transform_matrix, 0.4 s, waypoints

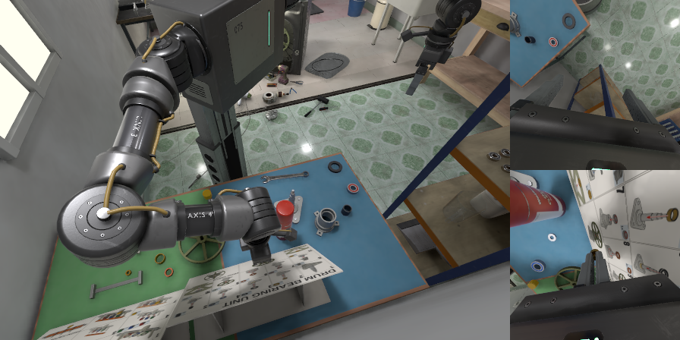R 404 -397 170, -1 0 -100, 73 -68 0, 5. L 568 290 382, 0 0 -100, 0 100 0, 110. Base. Camera 545 -547 852, -38 45 -81, 82 57 -6
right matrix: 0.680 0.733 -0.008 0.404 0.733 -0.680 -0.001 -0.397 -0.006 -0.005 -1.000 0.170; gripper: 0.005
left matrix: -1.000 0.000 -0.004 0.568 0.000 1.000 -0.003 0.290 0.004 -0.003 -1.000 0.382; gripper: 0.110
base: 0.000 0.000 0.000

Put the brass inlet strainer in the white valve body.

right matrix: 0.681 0.732 -0.003 0.400 0.732 -0.681 0.002 -0.400 -0.001 -0.004 -1.000 0.170; gripper: 0.000
left matrix: -1.000 0.000 0.000 0.565 0.000 1.000 0.000 0.285 0.000 0.000 -1.000 0.384
base: -0.057 0.006 -0.207
